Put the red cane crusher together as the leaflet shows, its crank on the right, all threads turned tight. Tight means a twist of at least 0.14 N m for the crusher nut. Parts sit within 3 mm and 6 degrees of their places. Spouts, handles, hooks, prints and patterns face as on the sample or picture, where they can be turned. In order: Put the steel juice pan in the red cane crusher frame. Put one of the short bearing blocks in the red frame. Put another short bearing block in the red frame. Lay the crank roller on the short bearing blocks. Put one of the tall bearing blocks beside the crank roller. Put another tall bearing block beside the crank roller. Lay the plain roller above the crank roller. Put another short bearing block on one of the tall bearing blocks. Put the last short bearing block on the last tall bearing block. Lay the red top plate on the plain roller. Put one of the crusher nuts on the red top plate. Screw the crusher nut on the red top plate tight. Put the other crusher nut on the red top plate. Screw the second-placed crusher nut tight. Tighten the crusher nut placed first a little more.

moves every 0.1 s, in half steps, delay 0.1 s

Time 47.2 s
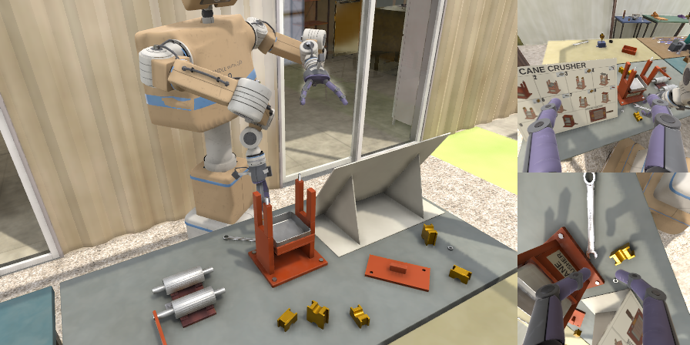C529 R496671504515595474526522594038t500472646i500527647e489572482 L548600551512550414403489480126t500575646i500426647e552588657

R495510522517566485500e499512506
R495512522517566485500
R493512519515564486500
R494510518513558487500
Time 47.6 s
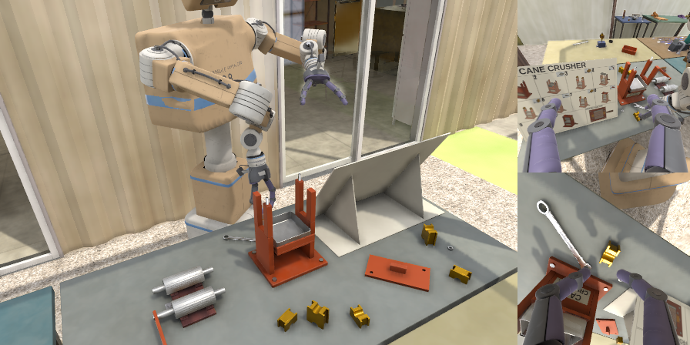C529 R496674509514596477568507573039t500472646i500527647e489576482 L548600551512550414403489480126t500575646i500426647e552588657

R495506515511546491500
R495504510507534493500
R496500505503518498500
hold
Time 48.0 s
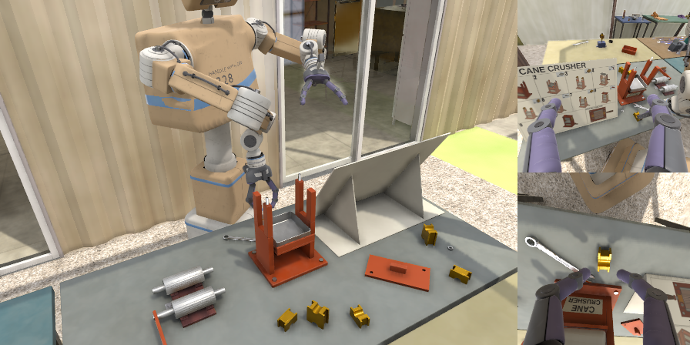C529 R495675511513597479585500553039t500472646i500527647e488579482 L548600551512550414403489480126t500575646i500426647e552588657

hold
R497498499
R497502499t500501500i500499500
R497518502t500506498i500492498
R495536503t500501500i500499500
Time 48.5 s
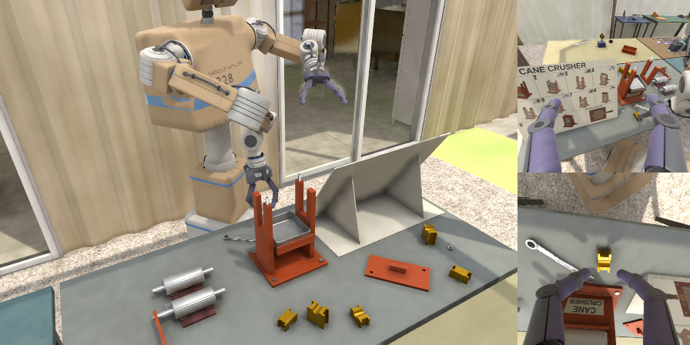C529 R496676512513597479585500553038t500472646i500527647e487580483 L548600551512550414403489480126t500575646i500426647e552588657

R495546503t500506499i500491498
R497548502502500499500t500499501i500502501e490528506
R497538502
R497522499
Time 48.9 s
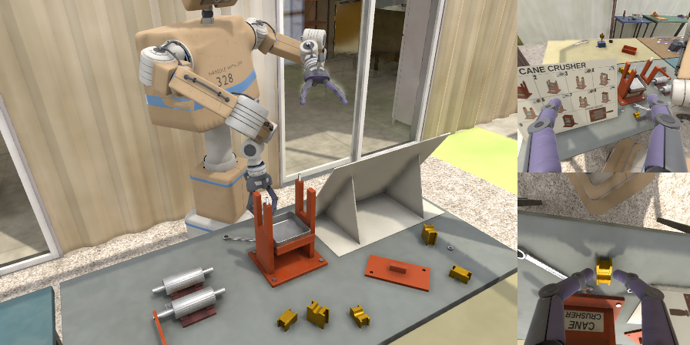C529 R495686512513597479585500553030t500476646i500522646e486586484 L548600551512550414403489480126t500575646i500426647e552588657

hold
hold
R497498499
Rt500505500i500495500
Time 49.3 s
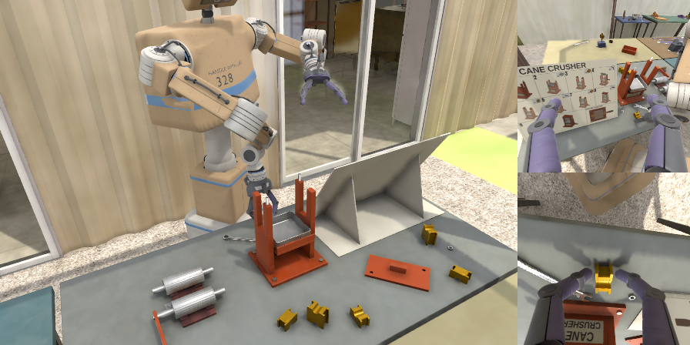C529 R495688512513597480585500553034t500475646i500525647e485587484 L548600551512550414403489480126t500575646i500426647e552588657

hold
Rt500505500i500495500
Rt500505500i500495500
Rt500505500i500495500
Rt500506498i500490497
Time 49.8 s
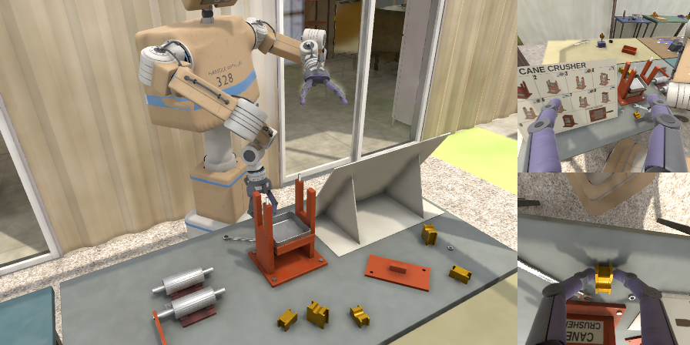C529 R495688512513597480585500553022t500481647i500520647e485587484 L548600551512550414403489480126t500575646i500426647e552588657

Rt500518492i500472487
Rt500529484i500458474
Rt500532481i500455470
Rt500532482i500455470
hold
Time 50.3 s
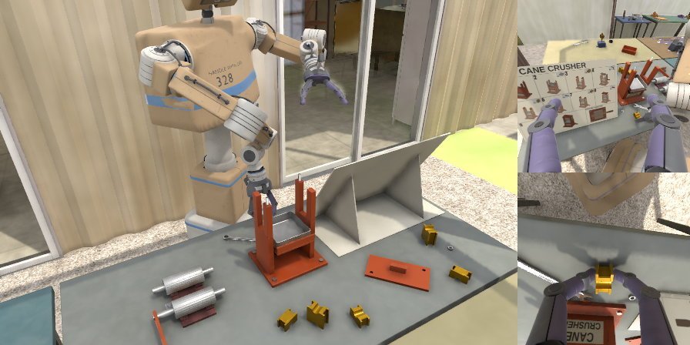C529 R495688512513597480585500553019t500483645i500518646e485587484 L548600551512550414403489480126t500575646i500426647e552588657

Ri500454470
hold
R497494499
R497486499
R498470497
R497446488500502500500
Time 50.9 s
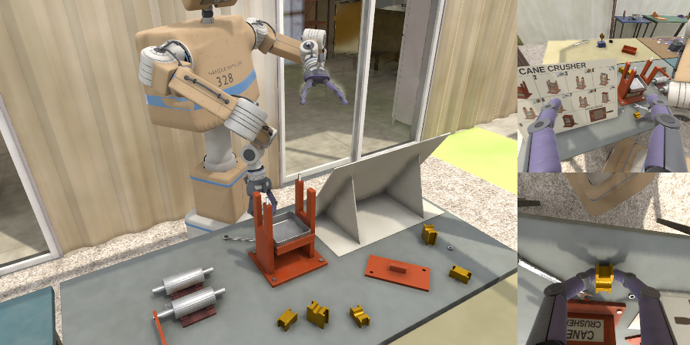C529 R495686512513597480585500553019t500483645i500518646e485585483 L548600551512550414403489480126t500575646i500426647e552588657

R496424479
R496404467e514412470
R496386460500502500500e514384473
R495376451498504501500e504364469
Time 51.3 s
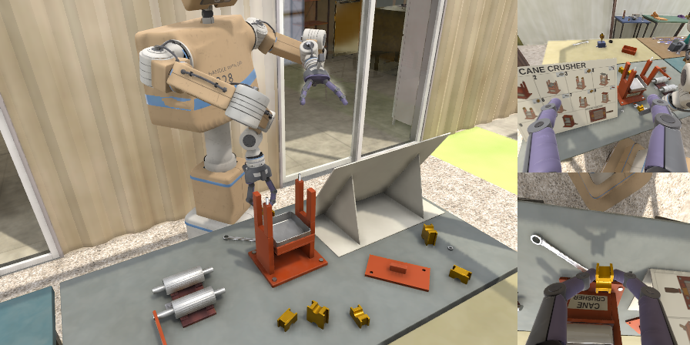C529 R495667506513597480586499552019t500483645i500518646e488569477 L548600551512550414403489480126t500575646i500426647e552588657

R495378451498504501500e488374465
R495378451498504501500e469368462
R494376449498504501500e452368461
R493380448498504501500e434380459
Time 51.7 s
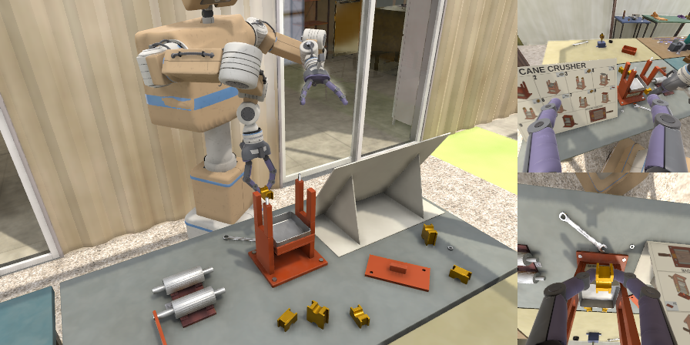C529 R494642496512597479587500549019t500483645i500518646e482542470 L548600551512550414403489480126t500575646i500426647e552588657

R494386445500504500500e416402453
R495404432500504500500e406430443
R495428416e401460439
R493458403498504501500e406492441
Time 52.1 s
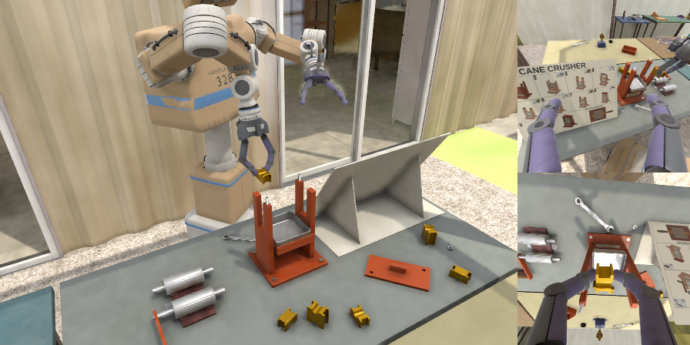C529 R493623482512597479588499547019t500483645i500518646e463526458 L548600551512550414403489480126t500575646i500426647e552588657

R494474395e409508446
R494488414e433514461
R496492437500502500500e454512475
R498494471e479504489
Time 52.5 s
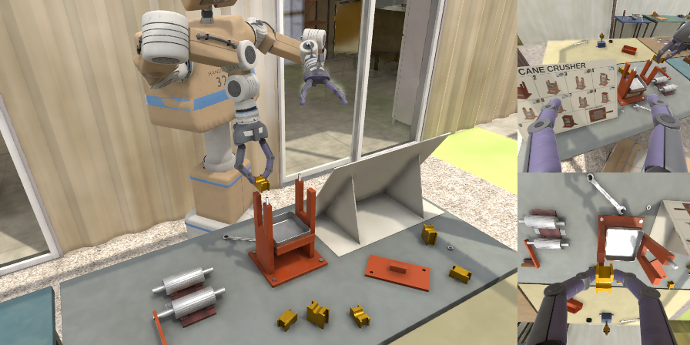C529 R492620464511597479589500546019t500483645i500518646e447529449 L548600551512550414403489480126t500575646i500426647e552588657

hold
R499496503497500499500
hold
R497498502497500499500
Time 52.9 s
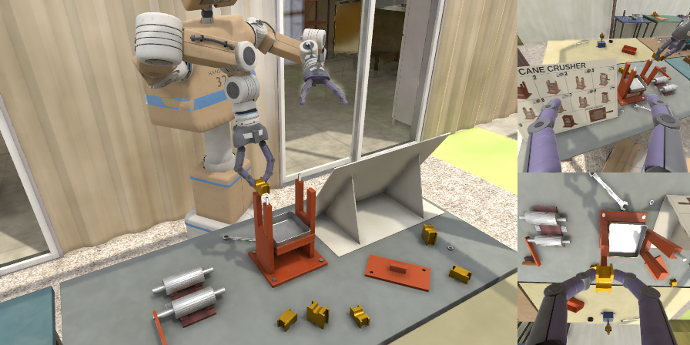C529 R492620462511597479589500545019t500483645i500518646e447529449 L548600551512550414403489480126t500575646i500426647e552588657

R495502503495500496500
R496506505491498494500
R497514507490498492500
R497522507493500493500
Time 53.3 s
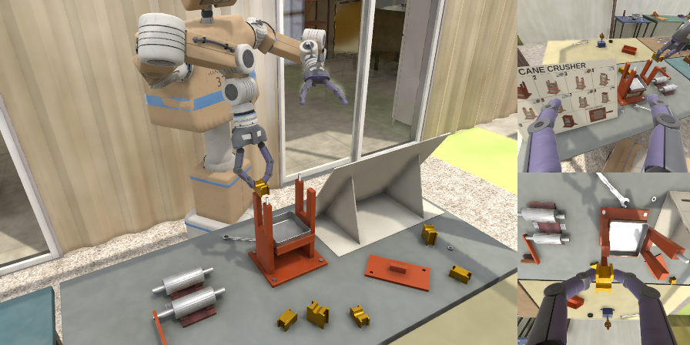C529 R492622463515595474589499546019t500483645i500518646e449529449 L548600551512550414403489480126t500575646i500426647e552588657

R498522504
R498520501
R498514501
R497508502
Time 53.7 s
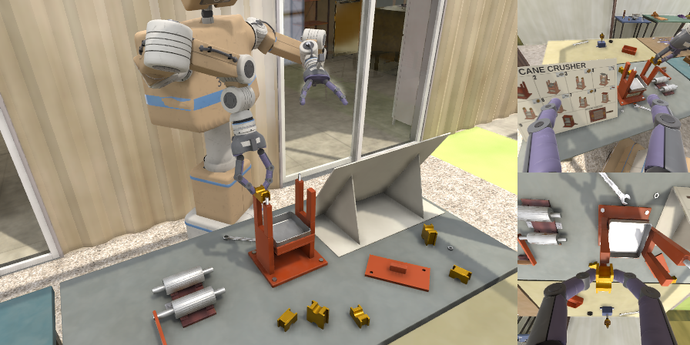C529 R492627463516595473589498546019t500483645i500518646e451533449 L548600551512550414403489480126t500575646i500426647e552588657

R497504502
R497502502
hold
hold
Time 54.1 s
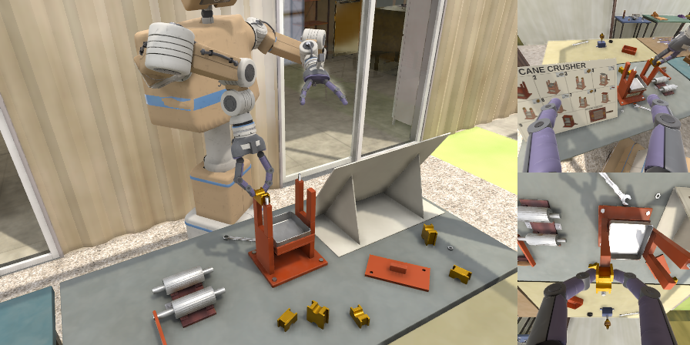C529 R492628463516595473589498546019t500483645i500519646e451534449 L548600551512550414403489480126t500575646i500426647e552588657

hold
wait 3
R499496503
hold
hold
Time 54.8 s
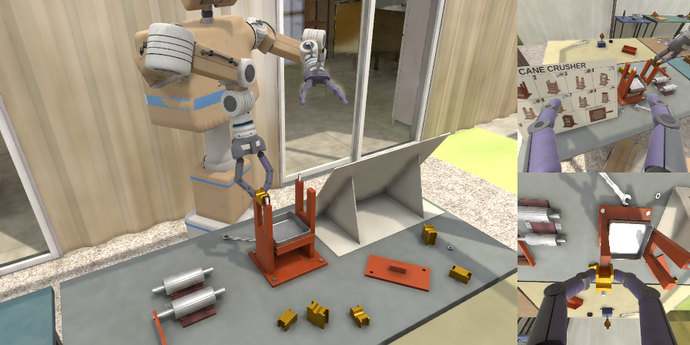C529 R492628463516595473589498546019t500483645i500518646e451534449 L548600551512550414403489480126t500575646i500426647e552588657

hold
R497506502
R497518502
R498534501
R498544501
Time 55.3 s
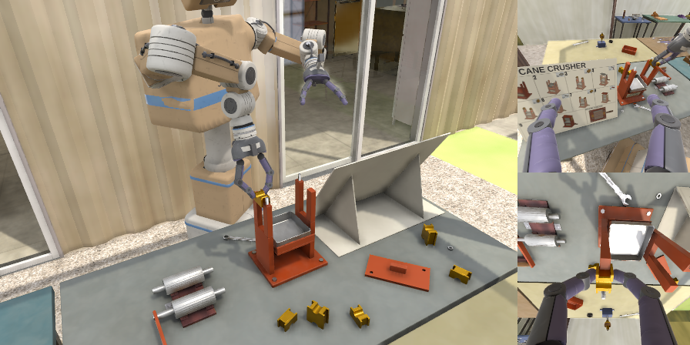C529 R492631463516595473589498546019t500483645i500518646e453536448 L548600551512550414403489480126t500575646i500426647e552588657

R497550502
R497552502
R497550502t500530483i500454469
R498548501e503548493
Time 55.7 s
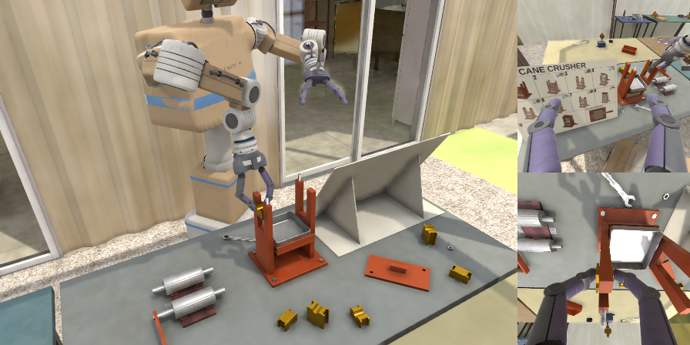C529 R492643463516595473589498546019t500483645i500519646e456545448 L548600551512550414403489480126t500575646i500426647e552588657

R497538502
R497528502
R498516504
R498508501e495520496
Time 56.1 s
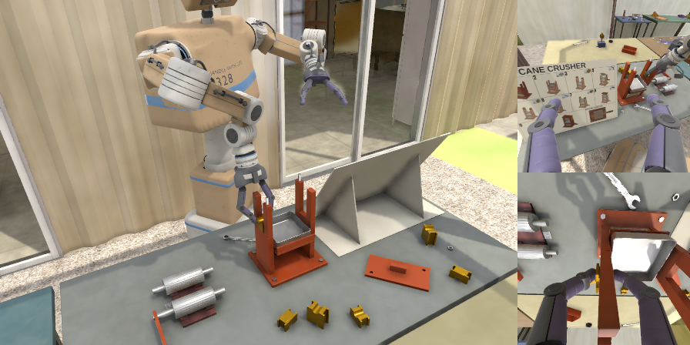C529 R492651463516595473589498546019t500483645i500518646e457552447 L548600551512550414403489480126t500575646i500426647e552588657

Re495514496
hold
hold
hold
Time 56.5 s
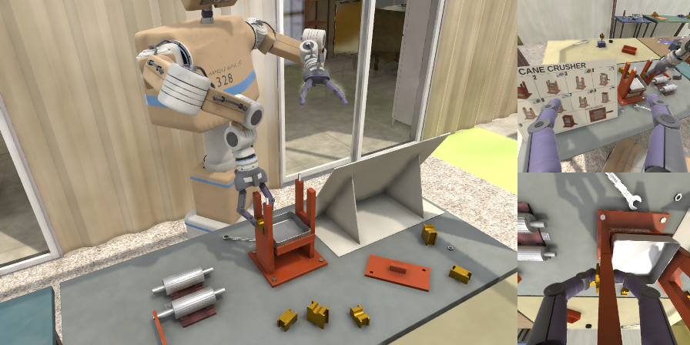C529 R492652463516595473589498546019t500483645i500518646e456553447 L548600551512550414403489480126t500575646i500426647e552588657

Rt500524489i500463479
Rt500508497i500486495
R499498503t500499500i500501500
Rt500497500i500503500
Rt500496500i500504500
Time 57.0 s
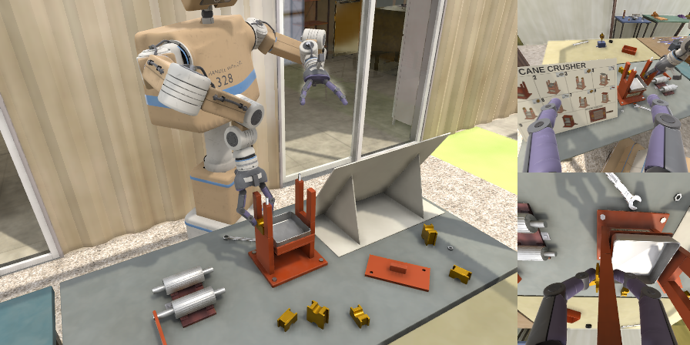C529 R492652463516595473589498546023t500481646i500520647e456554447 L548600551512550414403489480126t500575646i500426647e552588657

Rt500494500i500505500
Ri500503500
hold
R497494502
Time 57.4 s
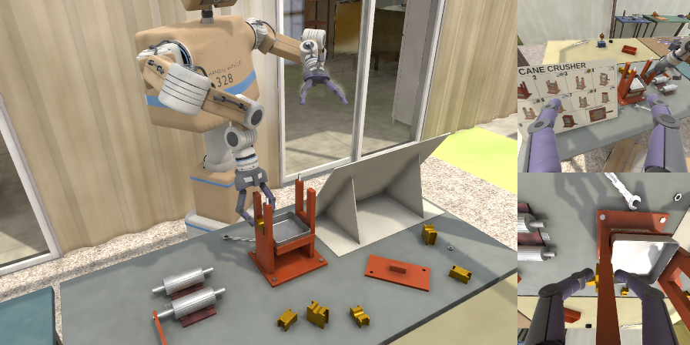C529 R492652463516595473589498546033t500475646i500525647e456554447 L548600551512550414403489480126t500575646i500426647e552588657

R497484502
R498470501
R498448501
R497428499
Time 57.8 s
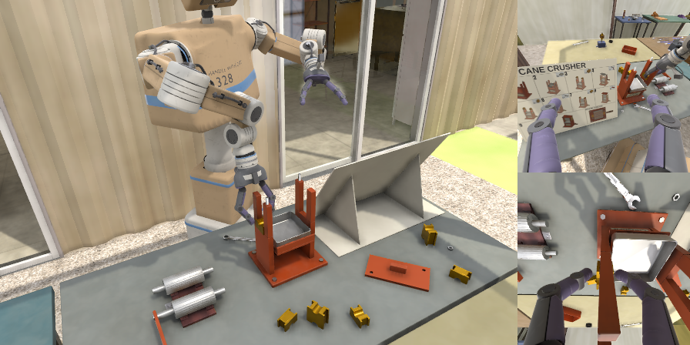C529 R492648463517595473589498546033t500475646i500525647e455550447 L548600551512550414403489480126t500575646i500426647e552588657

R497410495e476438499
R494398487498504501500t500497500i500503500e473422505
R489390471497508502500e459410509
R485394457496514500500e447420510
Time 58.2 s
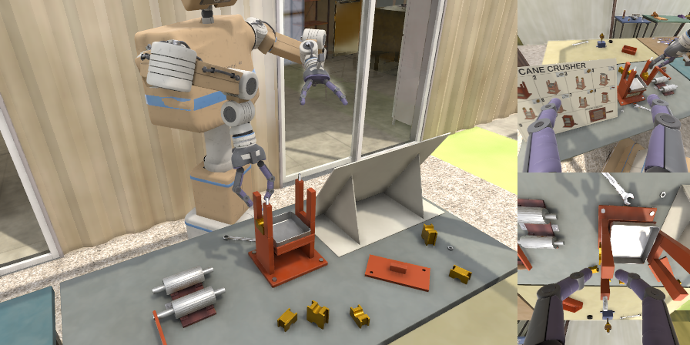C529 R491629461516595472589498545036t500473646i500526647e448534447 L548600551512550414403489480126t500575646i500426647e552588657

R482420445496516500500e447446505
R480458434494518501500e458476498
R479514428494518501500
R478558424494518501500
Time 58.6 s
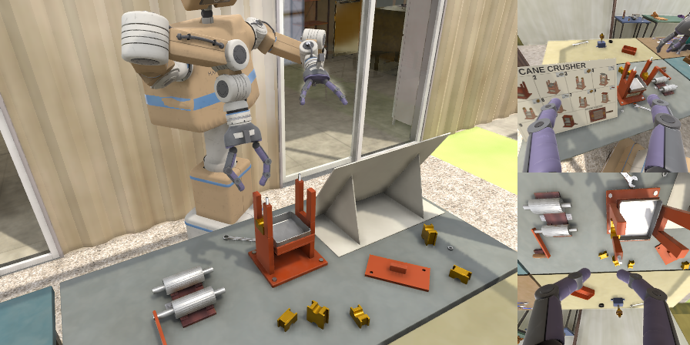C529 R488616448513594467594499534039t500472646i500528647e438529447 L548600551512550414403489480126t500575646i500426647e552588657

R477588422493518500500
R477598422492518498500
R476602423492516498500e489588479
R473604423492516498500e483602480
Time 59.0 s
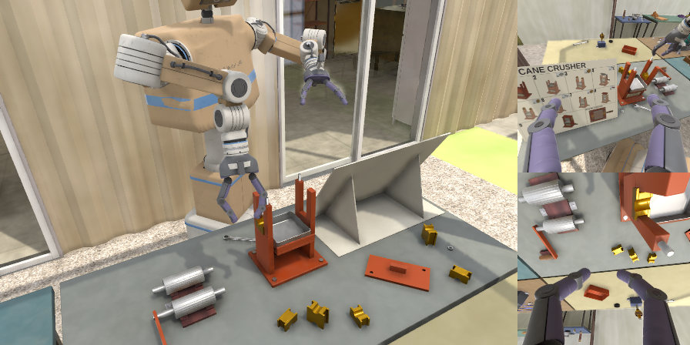C529 R483634432508592463598501522039t500472646i500528647e436544442 L548600551512550414403489480126t500575646i500426647e552588657

R473606423492518498500e483598487
R473604423489518497500e493584497
R475600426489516497500e506566501
R479590433491514496500e518552506
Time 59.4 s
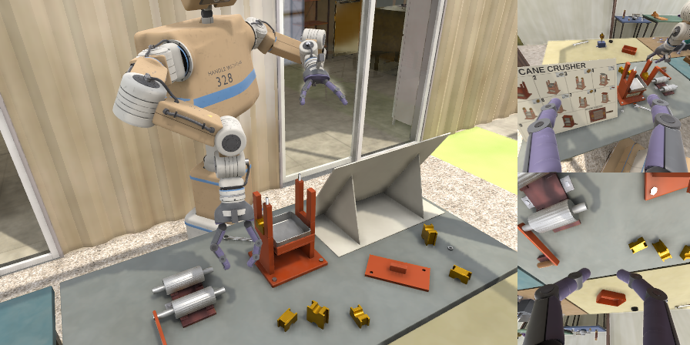C529 R478657415503590457600502509039t500472646i500528647e434561441 L548600551512550414403489480126t500575646i500426647e552588657

R483572447493510497500
R487550464495506496500
R492526484496504498500
hold
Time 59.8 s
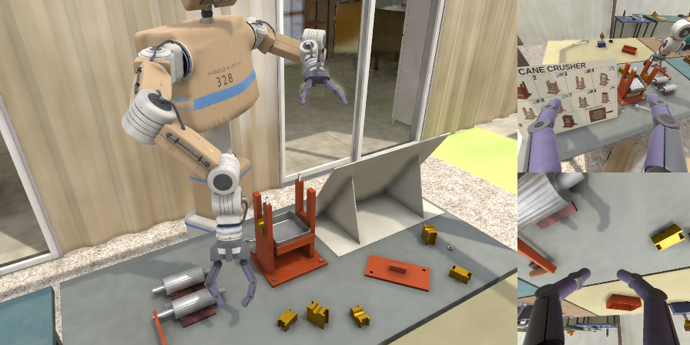C529 R475670405501588453600500502039t500472646i500528647e437567442 L548600551512550414403489480126t500575646i500426647e552588657

hold
hold
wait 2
R499498503
hold
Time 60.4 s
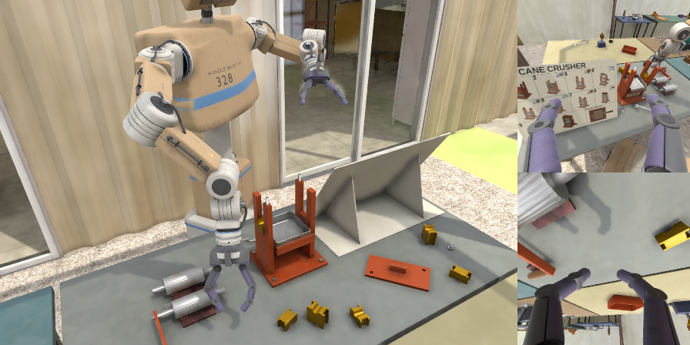C529 R475671405501588453600500502039t500472646i500528647e437568442 L548600551512550414403489480126t500575646i500426647e552588657

hold
hold
B502500504
B509501517
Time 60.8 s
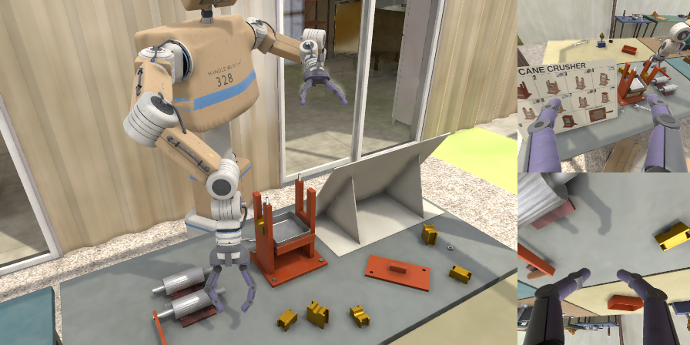C529 R476671405501588453600500502039t500472646i500528647e438568442 L548600551512550414403489480126t500575646i500426647e552588657

B518503535
B527505552
B532506561
B535506565
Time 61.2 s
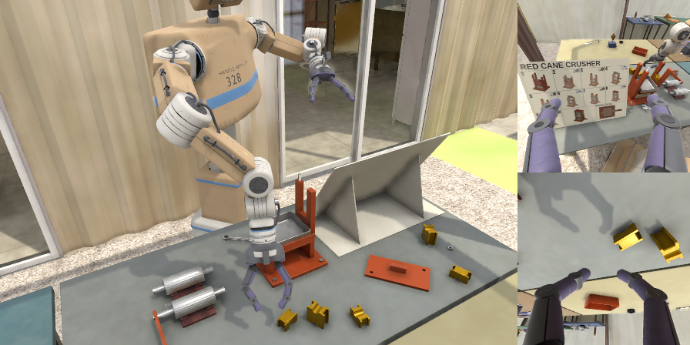C529 R509671407507588453599500516039t500472646i500528647e466568438 L561600561523550417406489467126t500575646i500426647e550588667

B533506564
B529506557
B521504540
B512502522
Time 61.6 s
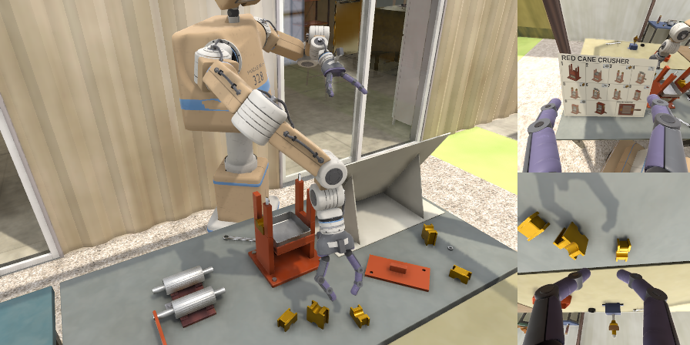C529 R547671414514588455595501531039t500472646i500528647e499568439 L574600575536550421413488453126t500575646i500426647e546588679

hold
hold
hold
hold
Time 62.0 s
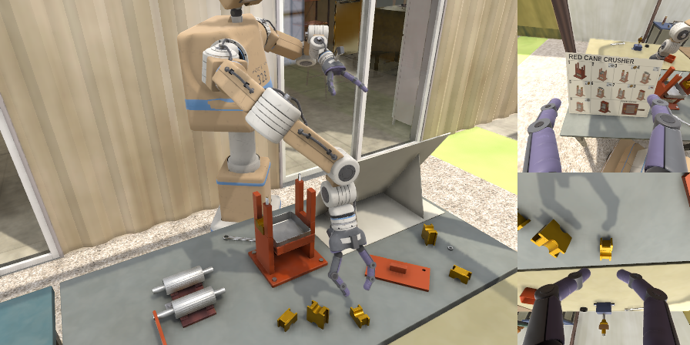C529 R549671415515588455595500532039t500472646i500528647e502568439 L574599577538550422413489451126t500575646i500426647e546588680

hold
hold
hold
hold
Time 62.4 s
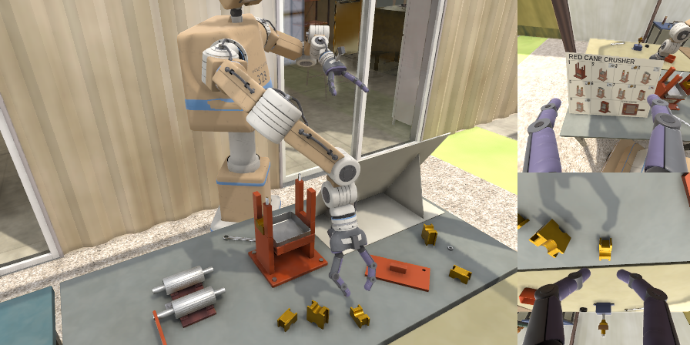C529 R550671415515588455595500532039t500472646i500528647e502568439 L574600577537550422413489451126t500575646i500426647e546588679

hold
hold
R499514503i500499500
R500534504500498500500t500505499i500491498
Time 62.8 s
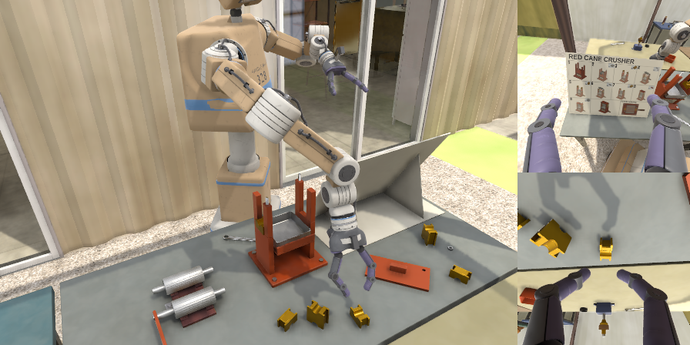C529 R550672415515588455595500532039t500472646i500528647e503568440 L574600577537550422413489451126t500575646i500426647e546588679

R502552503t500502500i500498500e513544518
R502558503t500507498i500489497
R499550503t500500501i500502501
R499540503
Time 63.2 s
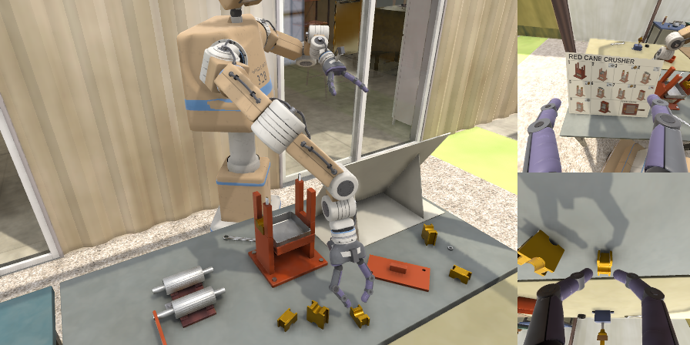C529 R550684416515588455594501533026t500477645i500520645e506577443 L574600577537550422413489451126t500575646i500426647e546588679

R498526504t500497501
R497514502
hold
R498498501i500501500
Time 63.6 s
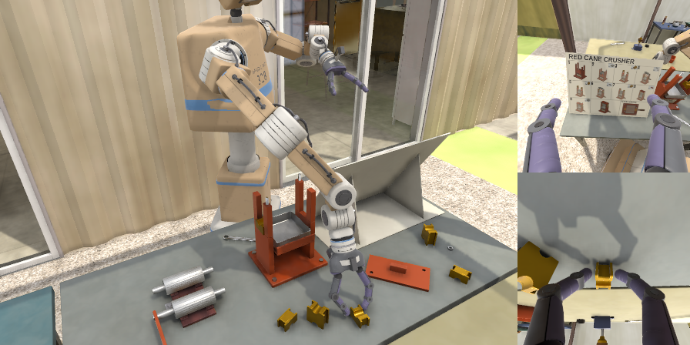C529 R550688416515588455594500533034t500474646i500525647e506581445 L574600577537550422413489451126t500575646i500426647e546588679

hold
Rt500504500i500495500
hold
Rt500504500i500495500
Rt500504500i500494500
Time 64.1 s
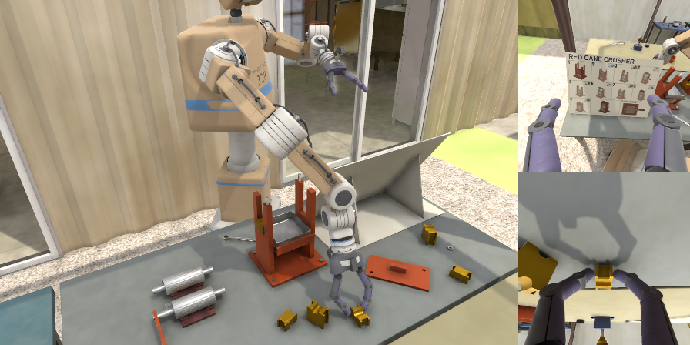C529 R550688416515588455594500533026t500478646i500521647e506581445 L574600577537550422413489451126t500575646i500426647e546588679

Rt500504501i500494500
Rt500499500i500499499
Rt500512495i500481492
Rt500524488i500465480
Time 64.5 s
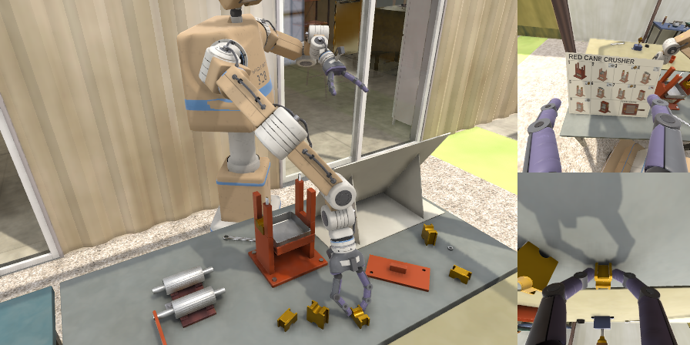C529 R550688416515588455594500533022t500480646i500518646e506581445 L574600577537550422413489451126t500575646i500426647e546588679

Rt500533482i500455470
Ri500457471
Ri500457471
hold
Ri500456471
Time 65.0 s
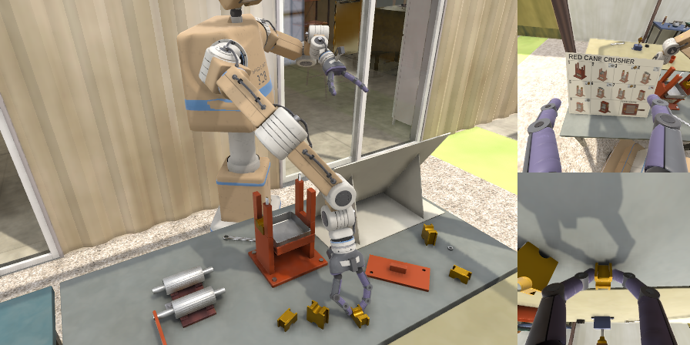C529 R550688416515588455594500533019t500482645i500517646e506581445 L574600577537550422413489451126t500575646i500426647e546588679

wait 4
R498494501
hold
hold
hold
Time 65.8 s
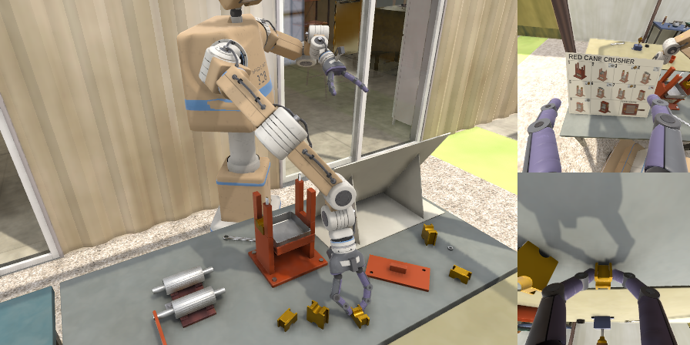C529 R550688416515588456594500533019t500482645i500517646e506581445 L574600577537550422413489451126t500575646i500426647e546588679

R498482504
R500468507502498499500
R504446518506494499500
R508426532511488498500
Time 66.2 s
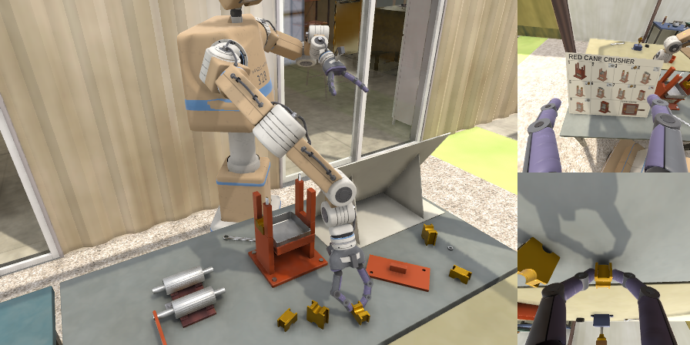C529 R551683417517589458594499535019t500482645i500517646e504576442 L574600576537550422413489451126t500575646i500426647e546588679

R515406550515484498500
R520394563520478497500e469436472
R522392569521476496500e466442476
R521392572520476494500e469446481
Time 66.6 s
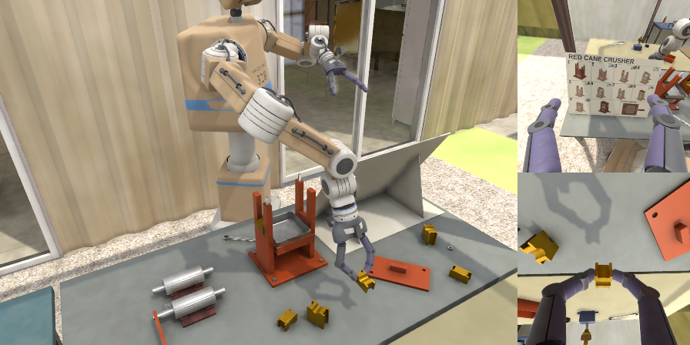C529 R555663429524593472588492547019t500482645i500517646e496564436 L574600577537550422413489451126t500575646i500426647e546588680

R519390575516476492500
R516388578509476492500
R508394580497478495500
R502392586486480497500
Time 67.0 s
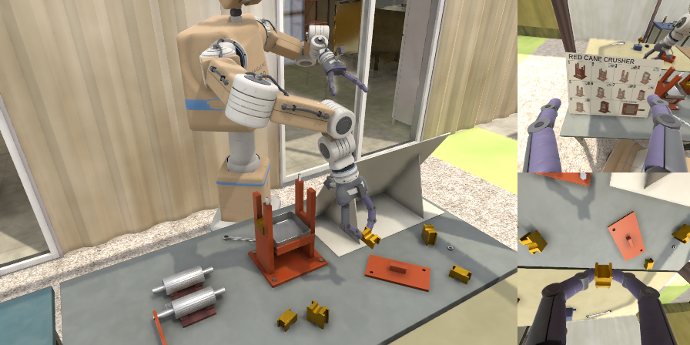C529 R558642444532593482578484560019t500482645i500517646e492555434 L574600576537550422413489451126t500575646i500426647e546588680

R500394590480482498500e556442526
R498396591477482498500e575416545
R496398592478482499500e577386563
R496404595485482502500e568370582
